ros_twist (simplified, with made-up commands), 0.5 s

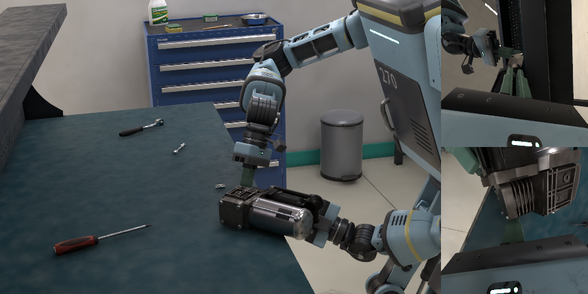R 473 -55 37, 30 29 -91, 62 66 42, 0. L 379 -3 8, 84 -40 37, 50 31 -81, 9. Base. Camera 712 1391 697, -12 -93 -34, -99 14 -5

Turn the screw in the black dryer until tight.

right_twist: {linear: {x: 0.000, y: 0.000, z: 0.000}, angular: {x: 0.00, y: 0.00, z: 0.00}}
right_gripper: {position: 0.000}
left_twist: {linear: {x: 0.002, y: 0.004, z: -0.005}, angular: {x: 1.39, y: -0.64, z: 0.60}}
left_gripper: {position: 0.000}
cmd_vel: {linear: {x: 0.000, y: 0.000}, angular: {z: 0.000}}
